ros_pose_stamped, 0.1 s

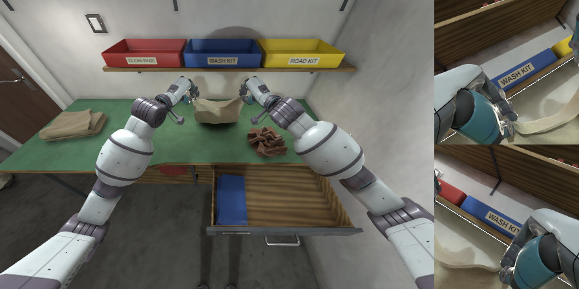R 792 -120 1112, 69 27 -67, 62 23 75, 0, tips 19 49 152, 25 69 154, 5 69 154. L 794 107 1111, 68 -30 -67, -61 26 -75, 0, tips 22 -51 152, 34 -68 156, 6 -66 153. Base. Head 0 49. Camera 183 0 1464, 66 0 -75, 0 -100 0
right_pose: {position: {x: 0.7920, y: -0.1200, z: 1.1119}, orientation: {x: 0.518, y: 0.752, z: 0.338, w: 0.228}}
right_gripper: {position: 0.0000}
right_thumb: {thumb_x: 0.0195, thumb_y: 0.0487, thumb_z: 0.1516}
right_index: {index_x: 0.0253, index_y: 0.0686, index_z: 0.1538}
right_middle: {middle_x: 0.0055, middle_y: 0.0687, middle_z: 0.1538}
left_pose: {position: {x: 0.7941, y: 0.1075, z: 1.1105}, orientation: {x: -0.501, y: 0.763, z: -0.342, w: 0.223}}
left_gripper: {position: 0.0000}
left_thumb: {thumb_x: 0.0217, thumb_y: -0.0507, thumb_z: 0.1520}
left_index: {index_x: 0.0338, index_y: -0.0678, index_z: 0.1558}
left_middle: {middle_x: 0.0059, middle_y: -0.0657, middle_z: 0.1529}
base: {forward: 0.0000, left: 0.0000, turn_left: 0.000}
head: {pan: -0.001, tilt: 0.848}

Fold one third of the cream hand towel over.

right_pose: {position: {x: 0.7805, y: -0.1200, z: 1.1305}, orientation: {x: 0.515, y: 0.743, z: 0.352, w: 0.244}}
right_thumb: {thumb_x: 0.0258, thumb_y: 0.0778, thumb_z: 0.1389}
right_index: {index_x: 0.0286, index_y: 0.0477, index_z: 0.1446}
right_middle: {middle_x: 0.0068, middle_y: 0.0592, middle_z: 0.1490}
left_pose: {position: {x: 0.7826, y: 0.1084, z: 1.1292}, orientation: {x: -0.498, y: 0.753, z: -0.359, w: 0.236}}
left_thumb: {thumb_x: 0.0256, thumb_y: -0.0800, thumb_z: 0.1386}
left_index: {index_x: 0.0282, index_y: -0.0432, index_z: 0.1446}
left_middle: {middle_x: 0.0065, middle_y: -0.0583, middle_z: 0.1492}
